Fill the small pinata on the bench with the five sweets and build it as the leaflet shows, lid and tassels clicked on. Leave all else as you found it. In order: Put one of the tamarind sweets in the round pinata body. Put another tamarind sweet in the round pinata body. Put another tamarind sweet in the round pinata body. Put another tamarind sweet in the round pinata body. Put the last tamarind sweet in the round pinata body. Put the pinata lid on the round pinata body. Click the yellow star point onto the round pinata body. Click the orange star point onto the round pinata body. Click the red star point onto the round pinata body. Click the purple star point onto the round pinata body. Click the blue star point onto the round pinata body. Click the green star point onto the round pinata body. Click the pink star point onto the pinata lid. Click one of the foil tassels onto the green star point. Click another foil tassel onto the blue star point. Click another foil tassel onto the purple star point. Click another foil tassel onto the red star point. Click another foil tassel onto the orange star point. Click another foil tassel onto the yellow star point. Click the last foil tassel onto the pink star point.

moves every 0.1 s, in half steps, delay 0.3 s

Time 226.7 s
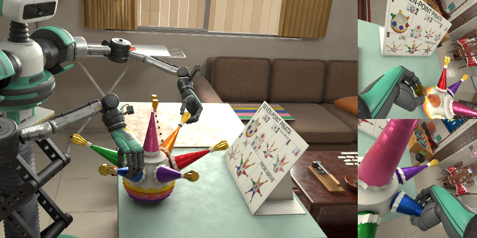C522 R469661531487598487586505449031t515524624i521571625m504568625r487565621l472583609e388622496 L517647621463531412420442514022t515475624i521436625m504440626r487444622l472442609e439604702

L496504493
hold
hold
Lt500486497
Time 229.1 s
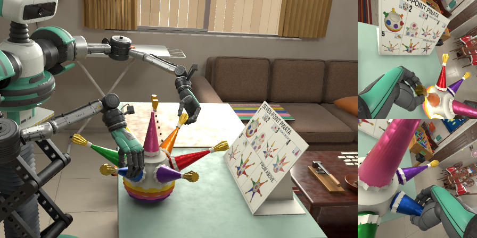C522 R470662531487598487586504449030t515524624i521570625m504568625r488565621l472575609e389623496 L515646616463536415419443512021t515475624i522437625m504441626r487446622l472444609e439601702

Rr500496499l501498500 Lt502477493
hold
hold
hold
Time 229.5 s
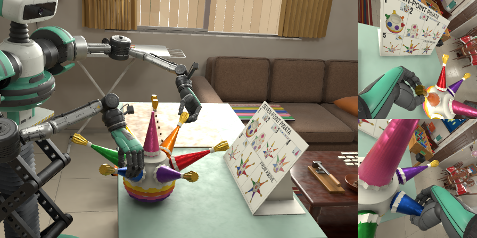C522 R470661531487598487586505449030t515524624i521570625m504568625r488565621l472573609e389623496 L515645617463536415418443511021t515475625i522437626m504441626r487446622l472444609e439601702

hold
hold
hold
hold
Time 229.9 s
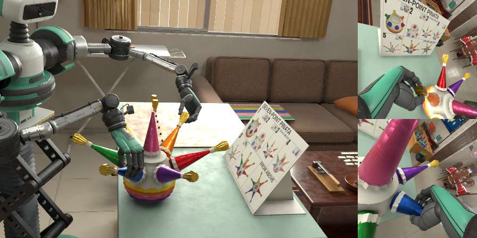C522 R470661531487598487586505449030t515524624i521570625m504568625r488565621l473572609e389623496 L515645617463536415418443511021t515475625i522437626m504441626r487446622l472444609e439601702

hold
Rt503515496i499491498m500496499r500498499 L498504494t501488498i499507498m500505498
Rt499500500i500499500m500499500r500499500 L495508491t501500500i500501500m500501500
Rt500499500i500501500m500501500r500501500l500501500 L496512495499500502500t500501500i500499500m500499500r500499500l500499500
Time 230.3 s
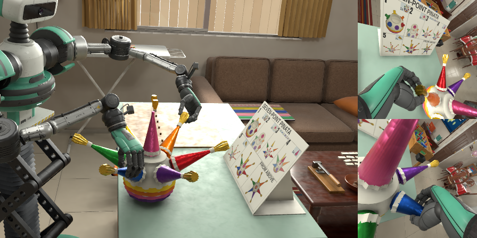C522 R470661531487598487586505449030t515524624i521570625m504568625r488565621l473572609e389623496 L515645617463536415418443511021t515475625i522437626m504441626r487446622l472444609e439601702

R500500500t501499500i500502500m500502500r500502500l500502500 L502514506495500504500t500501500i500498500m500498500r500498500l500498500
R500490500t501499500i500503500m500503500r500503500l500503500 L505518509491500505500t499501500i500498500m500497500r500497500l500497500
R503476503500498500500t501498500i500503500m500503500r500503500l500504500 L505518511489500505500t499502500i500497500m500497500r500496500l500496500
R510446506502488499500t500492500i500508500m500508500r500512500l500508500 L509506516t500506499i500492499m500488499r500491499l500488500
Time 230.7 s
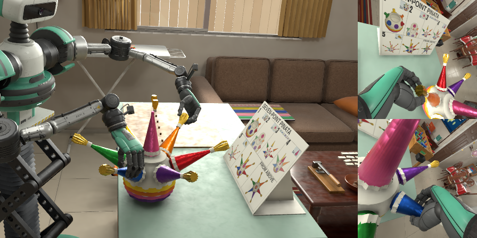C522 R470662531487598487586504449033t514522624i521572625m504569625r487565622l473572609e389623496 L515647616463535414419443512025t515477625i522436626m504440627r487445622l472444609e439602702

R521422509506474500500t500488500i500512500m500513500r500513500l500513500 L509494526t500510499i499488499m500486499r500480500l500484501
R541426505510456499500t500488500i500511500m500513500r500514500l500510500 L511484555504496501500t500511500i499487500m500485499l499484501
R559450502512442499500i500506500r500511500e507474496 L507482585509490502500t500506500i499491500m500489500l500485500
R570474497514436498500m500504500r500507500l500502500 L495490607516484504500t500501500m500494500r500491500l501490499
